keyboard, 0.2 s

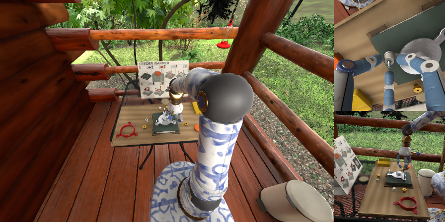R 49 550 449, 1 100 1, -64 0 77, 30, tips 0 -23 146, 19 12 146, -20 11 146. Camera 1378, 0 73 69, 100 0 0

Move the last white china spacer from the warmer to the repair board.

> f12 x1 thumb 0 1 0
